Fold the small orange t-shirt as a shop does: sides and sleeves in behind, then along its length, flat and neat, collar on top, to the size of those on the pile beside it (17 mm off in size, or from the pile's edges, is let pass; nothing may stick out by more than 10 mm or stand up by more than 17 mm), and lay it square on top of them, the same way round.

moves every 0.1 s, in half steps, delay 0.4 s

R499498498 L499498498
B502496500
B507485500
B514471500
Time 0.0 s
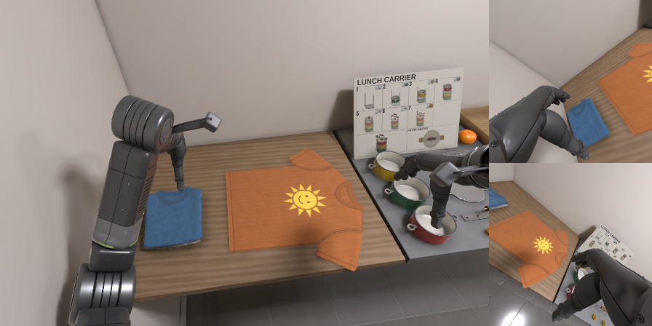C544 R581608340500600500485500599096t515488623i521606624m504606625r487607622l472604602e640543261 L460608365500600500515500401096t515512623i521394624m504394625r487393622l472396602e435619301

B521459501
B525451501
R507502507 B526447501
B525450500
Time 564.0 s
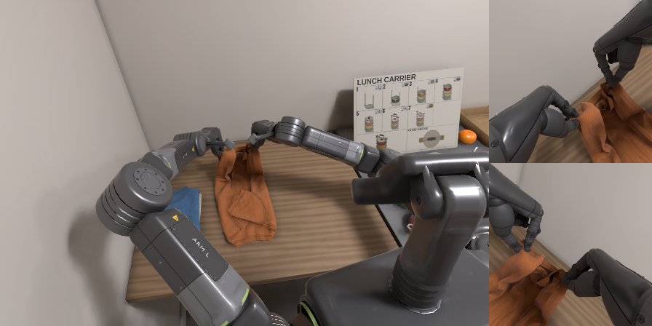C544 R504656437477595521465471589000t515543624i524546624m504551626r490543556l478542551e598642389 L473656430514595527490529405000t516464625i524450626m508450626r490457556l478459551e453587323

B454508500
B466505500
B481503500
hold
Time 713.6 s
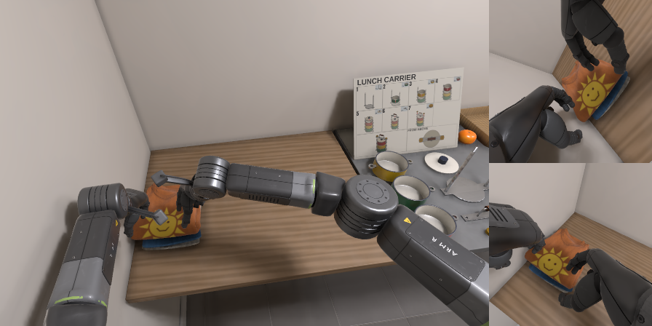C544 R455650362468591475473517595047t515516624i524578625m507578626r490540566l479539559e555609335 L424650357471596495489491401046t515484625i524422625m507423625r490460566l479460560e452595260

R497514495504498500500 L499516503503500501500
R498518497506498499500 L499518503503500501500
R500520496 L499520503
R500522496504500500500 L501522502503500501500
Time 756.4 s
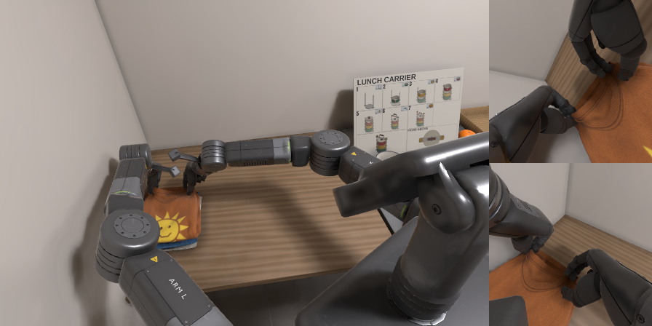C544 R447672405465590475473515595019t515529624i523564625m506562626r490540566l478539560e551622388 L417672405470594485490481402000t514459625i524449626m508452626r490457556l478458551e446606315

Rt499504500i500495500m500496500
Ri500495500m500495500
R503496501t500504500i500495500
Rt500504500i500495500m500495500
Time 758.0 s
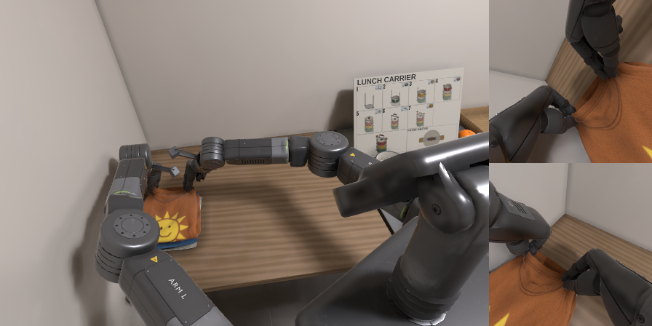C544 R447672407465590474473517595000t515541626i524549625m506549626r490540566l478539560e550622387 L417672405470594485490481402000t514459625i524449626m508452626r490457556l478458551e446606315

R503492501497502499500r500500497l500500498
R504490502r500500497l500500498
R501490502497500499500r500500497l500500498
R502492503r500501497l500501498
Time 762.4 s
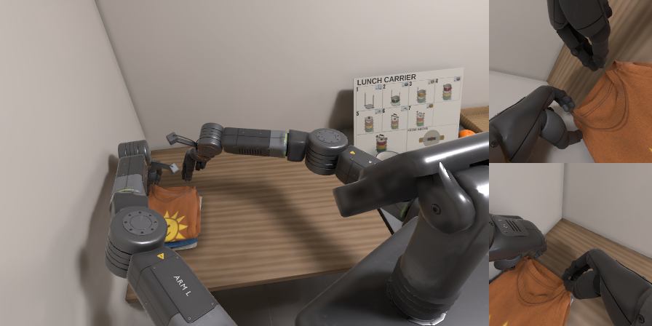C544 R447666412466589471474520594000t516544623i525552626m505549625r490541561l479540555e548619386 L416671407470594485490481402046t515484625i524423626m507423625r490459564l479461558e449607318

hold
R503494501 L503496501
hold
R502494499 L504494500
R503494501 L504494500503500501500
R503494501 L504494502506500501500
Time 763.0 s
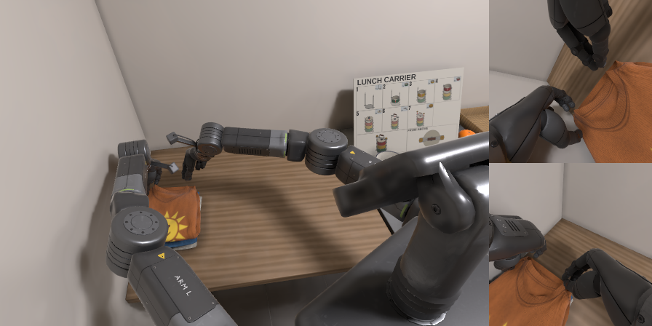C544 R447666412466589471474520594000t516544623i525552626m506549625r490541561l479540555e548619386 L416671407470594485489481402045t515483625i524423626m507423625r490459565l478461560e449608318

R504494502 L503494501506500501500
R504494502 L503492501507500500500
L503492501506500499500
R503494501 L503492501506500499500
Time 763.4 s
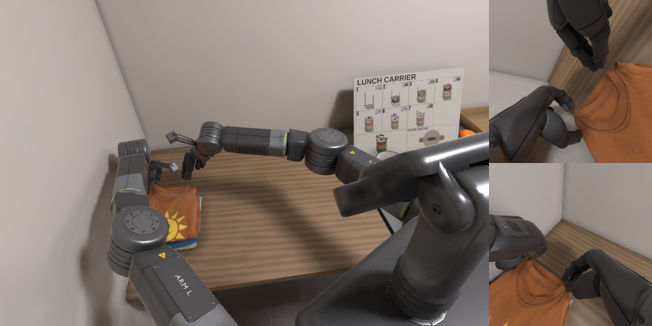C544 R447665413466589471474520594000t516544623i525552626m506549625r490541561l479540555e548619386 L416670407470594486490482402045t515483625i524423626m507423625r490459565l478461560e450608318

R503492501 L504492502506500499500
R503492501 L504490502507500500500
R504492500 L503488501
R504492500 L504486500504500500500
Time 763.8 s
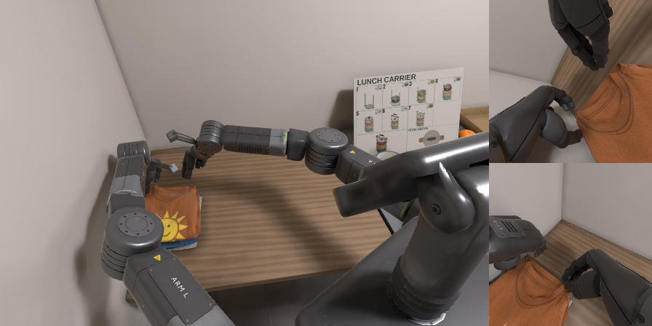C544 R447665413466589471474520594000t516544623i525552626m506549625r490541561l479540555e548619386 L416669408470595490490486402045t515483625i524423626m507423625r490459565l478461560e448606316

R504490500 L504484500504500500500
R504490500 L504484500
R504488500499500498500t500502499 L503482498
R504486500 L502480496502500499500
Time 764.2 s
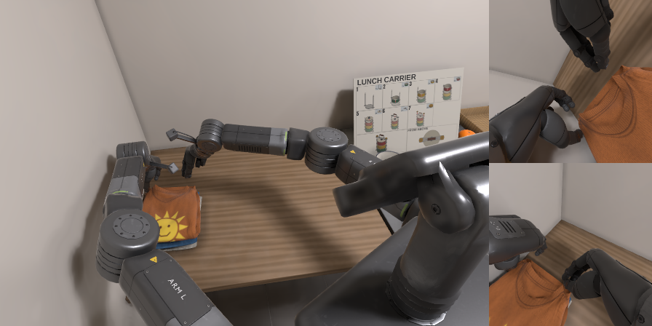C544 R447664413466589471474520594000t516544623i525552626m506549625r490541561l479540555e548618386 L416668409470595493490489401045t515483625i524423626m507423625r490459565l478461560e447606315

R503482498 L505476497
R503482498502500499500 L504474495502500499500
R503480498e496484498 L505472497
R506478499502498499500 L504470495
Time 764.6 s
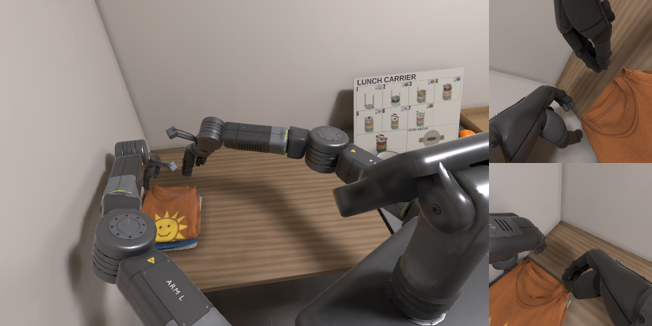C544 R447662414466589471474520594000t516544623i525552626m506549625r490541561l479540555e548618386 L416666409470595495489491401045t515483625i524423626m507423625r490459565l478461560e446604314

R506474499502498499500 L507468496
R506474499503498498500 L506466494
R503472498 L506464494502500499500
R503472498503500498500 L505462492
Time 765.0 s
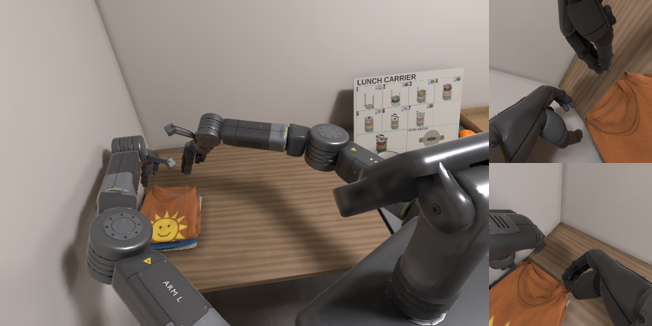C544 R447659413467590471474520594000t516544623i525552626m506549625r490541561l479540555e548616386 L416661409471596496489492401045t515483625i524423626m507423625r490459565l478461560e445602313

R503474498m499500500 L505470492
L504480495
hold
R504498500
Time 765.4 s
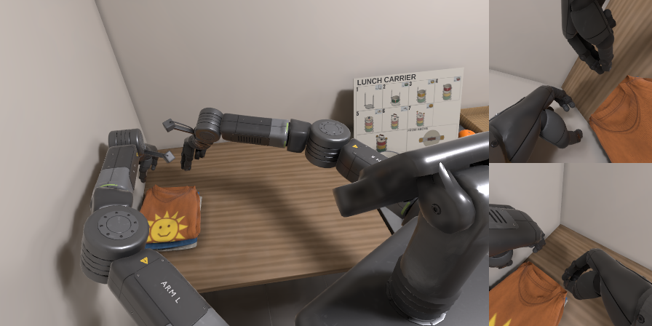C544 R448654414468591473473519594000t516544623i525552626m506549625r490541561l479540555e548613386 L417655408472596496489493401045t515483625i524423626m507423625r490459565l478461560e445598311

hold
Rm501500500 B499500500
B493503500
B482509500
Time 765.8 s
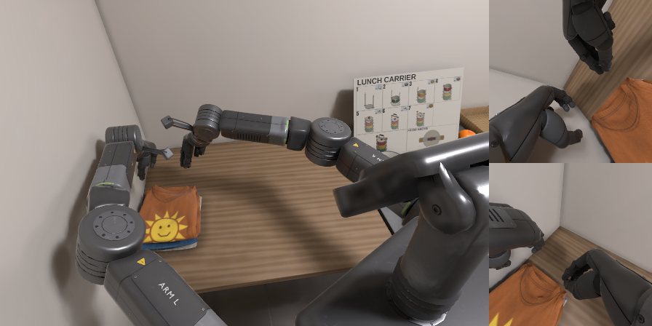C544 R448652413469591474474518595000t516544623i525552626m505549625r490541561l479540555e548611386 L417652408472596496489493401045t515483625i524423626m507423625r490459565l478461560e444596310

B469516500
B458521500
B449525500
B445527499
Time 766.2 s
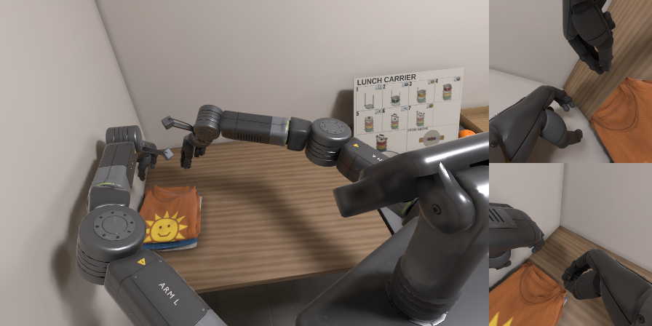C544 R448653413469591473474519595000t516544623i525552626m506549625r490541561l479540555e548611385 L417653407472596496489493401045t515483625i524423626m507423625r490459565l478461560e445596309

B443528499
B445526500
B452523500
B460519500
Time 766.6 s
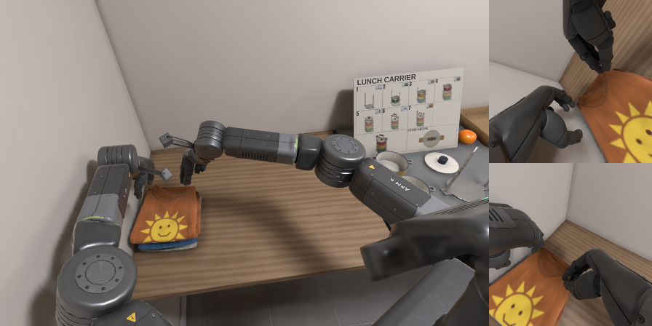C544 R451652391469591474473518595000t516544623i525552626m506549625r490541561l479540555e551611368 L420651385472596496489493401045t515483625i524423626m507423625r490459565l478461560e446595291

B472514500
B485508500
hold
hold
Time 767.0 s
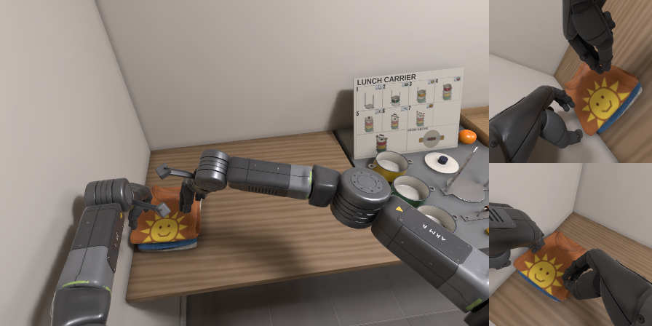C544 R455652367469591474474518595000t516544623i525552626m506549625r490541561l479540555e554611342 L424652361472596497489493401045t515483625i524423626m507423625r490459565l478461560e451596267

hold
hold
hold
hold
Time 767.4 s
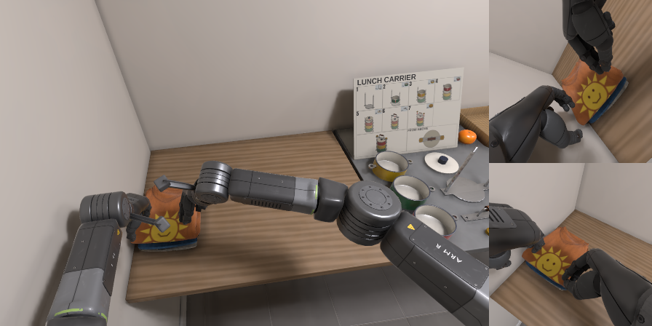C544 R456652361469591474474518595000t516544623i525552626m506549625r490541561l479540555e556611333 L425652355472596497489493401045t515483625i524423626m507423625r490459565l478461560e452597259

hold
hold
hold
hold
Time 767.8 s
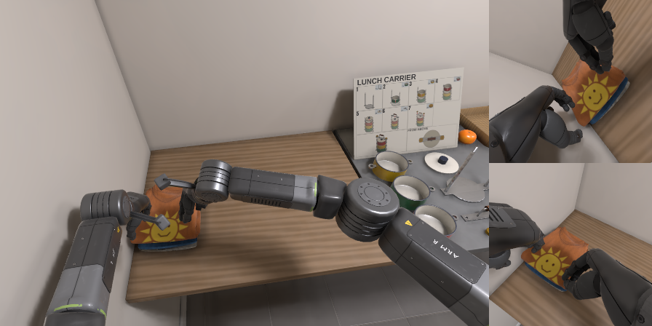C544 R456652361469591474474518595000t516544623i525552626m506549625r490541561l479540555e556611334 L425652356472596497489493401045t515483625i524423626m507423625r490459565l478461560e452596258

hold
R502498499t501501499 L503498498
R500500500501500502500t500494500i501504501m500506501r500499501l500499501 L502500499
R498502501t500481502i502516502m500517502r500500502l500500502 L501504502
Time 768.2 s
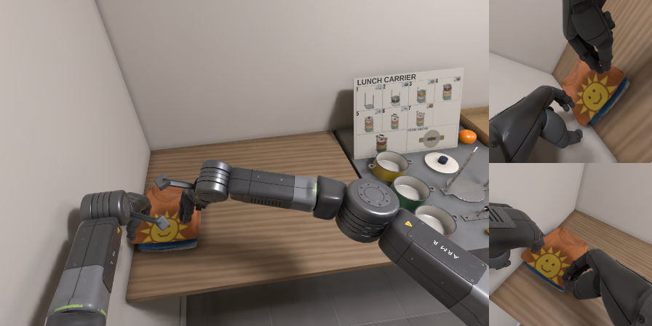C544 R456652361469591473474519595000t516544623i525552626m506549625r490541561l479540555e556611334 L425652356472596496489493401045t515483625i524423626m507423625r490459565l478461560e452596258

R498504501501500502500t500473501i501522501m500521501r499501503l500500502 L501504502
R498504501504500502500i499520499m500522500r499501503l500500502 L501504502
R496504500i498512498r500500502l500500502 L500504500
R496504500502500503500t499496500 L500506500503500501500
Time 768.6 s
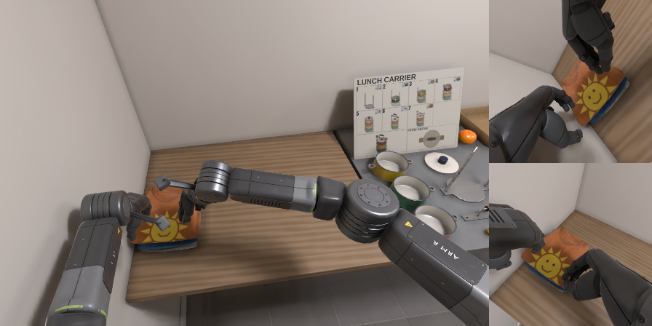C544 R455652361468591474474518595000t517541623i525554626m506552625r490541561l479540556e556611334 L425652356472596496489493401045t515483625i524423626m507423625r490459565l478461560e452597258

R496506500502500503500m500502500r500499501l500500501 L501508502
R497508502 L499510503
R497510502504500502500r500499501l501499501 L499510503
R497510502t499501500 L501510502
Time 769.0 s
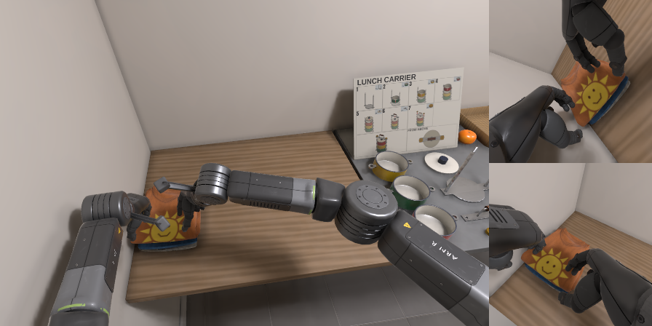C544 R454654362467591475473516595045t516517624i525576626m506576626r490542564l478540558e555612334 L424654356472596496489493401045t515483625i524423626m507423625r490459565l478461560e452598259

R496512500502500503500 L500512500
R496512500502500503500 L501512502502500499500
R497514499 L501514502
R498514501 L503514501
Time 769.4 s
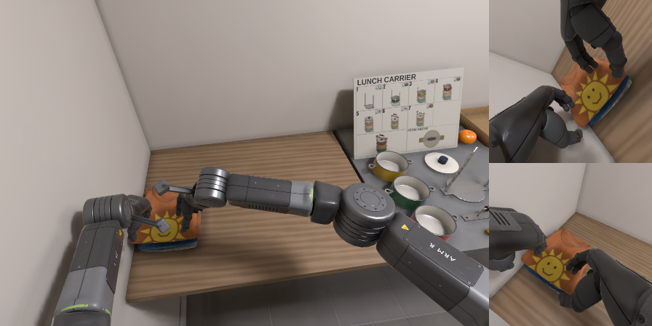C544 R453656363466591477473514595046t516516624i524577625m506577626r490540566l478540559e554613333 L423656357472596497489494401045t515483625i524423626m507423625r490459565l478461560e452599260

R500514500501500502500 L502516499
R503514501 L502514499
R503514501 L502516499
R503516501 L503516498
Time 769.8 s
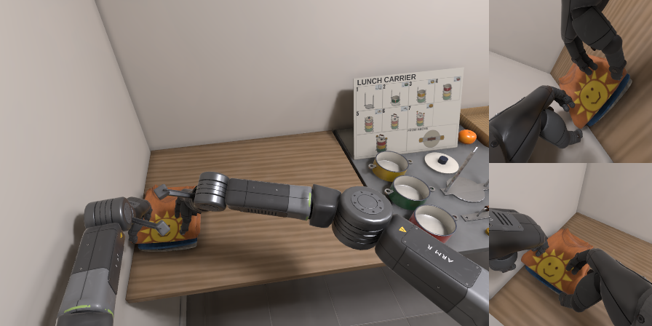C544 R451659363464591477473513595045t515517624i524577625m506577626r490540566l479539560e554615333 L423659358472596498489495401045t515483625i524423626m507423625r490459565l478461560e452601260

R503516498 L503516498
R503516498 L503516498
R503514498 L503514498
R502514499 L503514498
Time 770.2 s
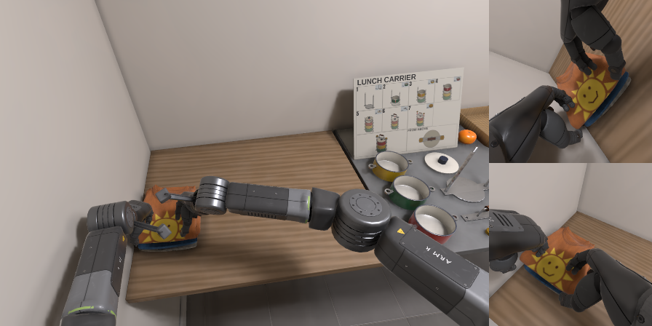C544 R451662363464591478473512595045t515517624i524577625m506577626r490540566l479539560e554617332 L423663358472596498489495401045t515483625i524423626m507423625r490459565l478461560e452603261

R503514498 L503512498
R504512500 L503512498
R504510500 L503510498
R503508501 L503508498
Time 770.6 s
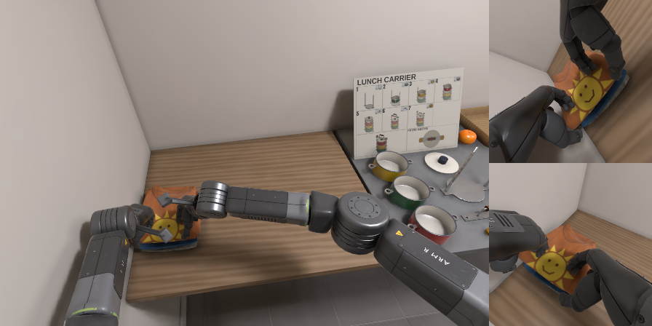C544 R451665363464591478473512595045t515517624i524577625m506577626r490540566l479539560e554619332 L423666358472596498489495401045t515483625i524423626m507423625r490459565l478461560e452605261

R502506499 L503506498
R503502498
R503500498
Rm501500499
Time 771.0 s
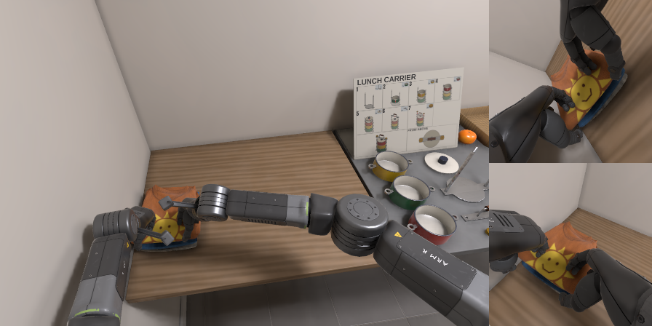C544 R451668363464591478473512595045t515517624i524577625m506577626r490540566l479539560e554620332 L423669358472596498489495401045t515483625i524423626m507423625r490459565l478461560e452607261

hold
hold
hold
R503498498 L502498499
R503500498 L502500499
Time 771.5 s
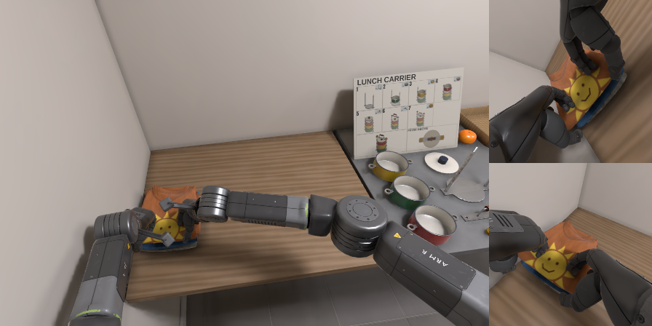C544 R451669363464591478473512595045t515517624i524577625m507577625r490540566l479539560e554621332 L423670358472596498489495401045t515483625i524423626m507423625r490459565l478461560e452607261

R503502498m499500501 L503502498
L503502498
R502502499 L503502498
L503502498
R503502498 L503502498
R503502498 L503502498
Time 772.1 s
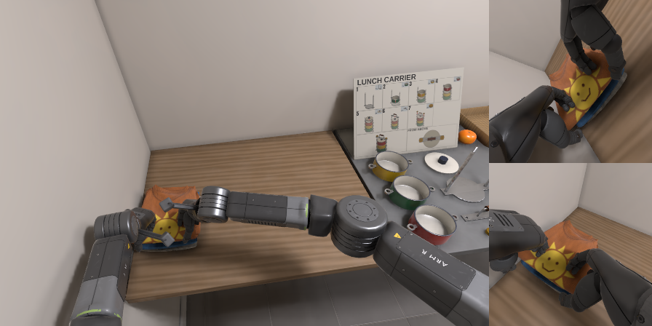C544 R451669363464591478473512595045t515517624i524577625m507577625r490540566l479539560e554621332 L423670358472596498489495401045t515483625i524423626m507423625r490459565l478461560e452608261

L503502498
R503502501 L503502498
L503502498
R503502498 L503502498
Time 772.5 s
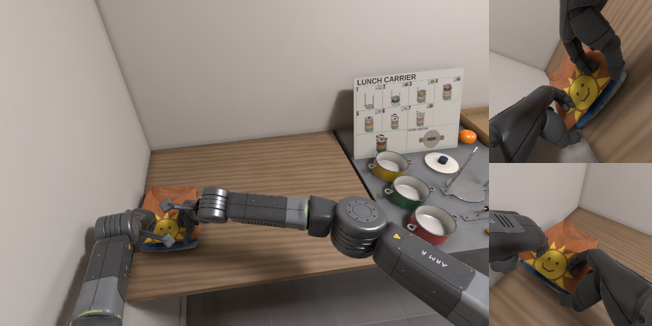C544 R451670363464591478473512595045t515517624i524577625m506576625r490540566l479539560e553622332 L423671358472596498489495401045t515483625i524423626m507423625r490459565l478461560e452608261

Li500499500
hold
hold
L503500498
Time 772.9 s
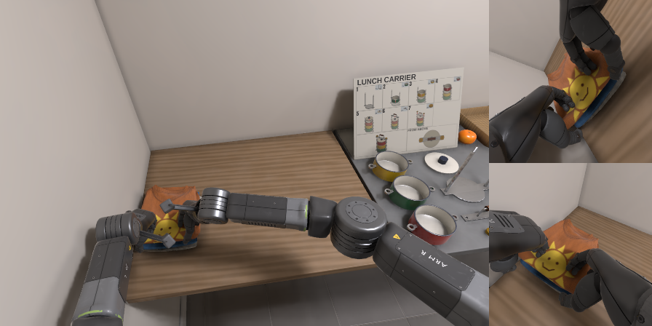C544 R451671363464591478473512595045t515517624i524577625m506577625r490540566l479539560e553622332 L423672358472596498489495401045t515483625i524423626m507423625r490459565l478461560e452608261

R504498500
R506498499m500501500 L506500499
R507500500 L506500499
R507500500 L509500499
R510500501 L509500499
L509500499
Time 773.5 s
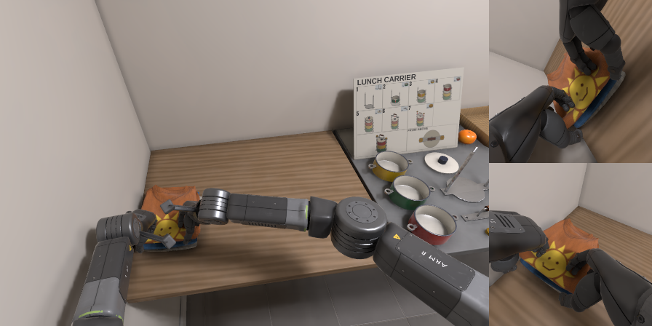C544 R451671363464591478473512595045t515517624i524577625m506577625r490540566l479539560e554622332 L423672358472596498489495401045t515483625i524423625m507423625r490459565l478461560e452609261

R509500499 L509500499
R507500500 Li500499500
R507500500 L508500497
hold
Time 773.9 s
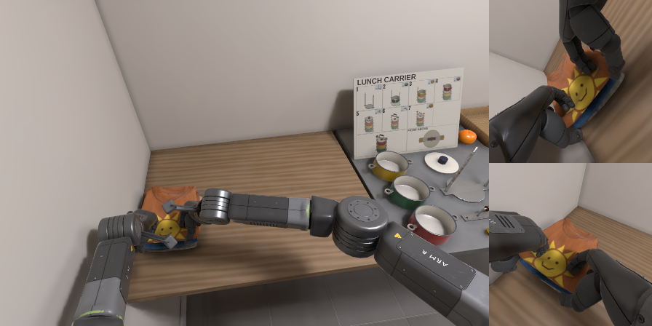C544 R452671363464591478473512595045t515517624i524577625m507577625r490540566l479539560e555622333 L424672358472596498489495401045t515483625i523423625m507423625r490459565l478461560e452608261

Li501499500
hold
Rm499500500 Li502499500
hold
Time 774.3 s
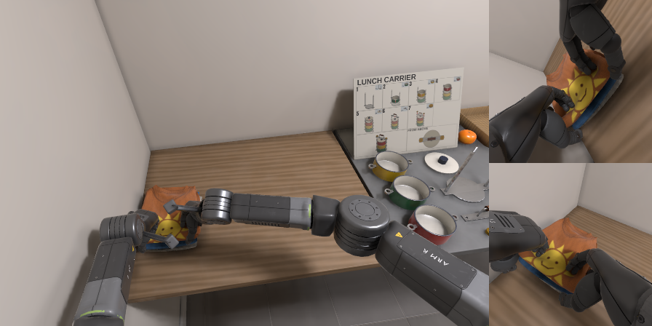C544 R453671363464591478473512595045t515517624i524577625m507577625r490540566l479539560e556623333 L425672358472596498489495401045t515483625i523423625m507423625r490459565l478461560e452608261

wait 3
R507498500 L506498499
Rm500500501 L509500499
R509500499
R507500500 L509500499
R509500499m499500500 L509500499
R507500500e501494502 L512500500
R509500499
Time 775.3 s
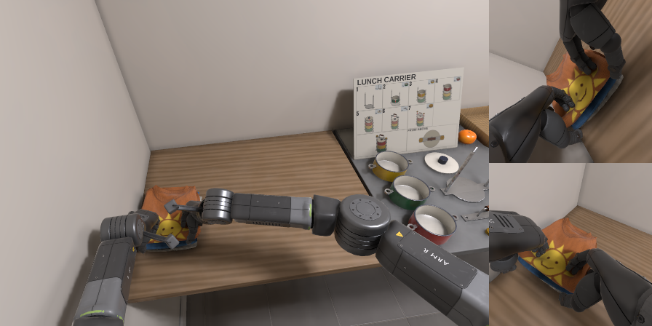C544 R453671363464591478473512595045t515517624i524577625m506577625r490540566l479539560e556623334 L425672358472596498489495401045t515483625i524423625m507423625r490459565l478461560e452608261

R507500500
R507500500 L509500499
Li501499501m499500501
Rm498500500
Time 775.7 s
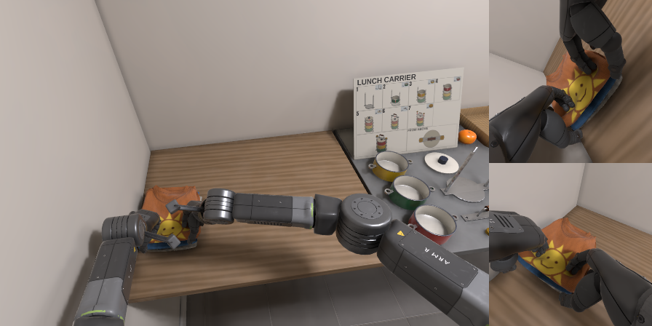C544 R454671363464591478473512595045t515517624i524577625m507577625r490540566l479539560e557622334 L426673358472596498489495401045t515483625i524423625m507423625r490459565l478461560e452608261

hold
Li501498500
hold
Lm501499500
